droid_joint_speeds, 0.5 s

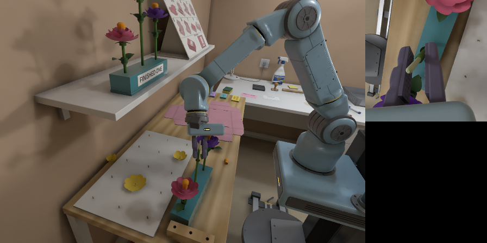R joints -18 32 10 102 22 60 51, 473 318 178, -23 52 -82, 91 41 0, 15. Torso joints 481. Base. Camera 390 753 535, 25 -83 -50, -95 -32 6

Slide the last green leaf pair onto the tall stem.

[0.05, -0.01, -0.01, -0.04, -0.06, 0.09, -0.03, 0.79, 0.000, 0.000, 0.000, 0.000]
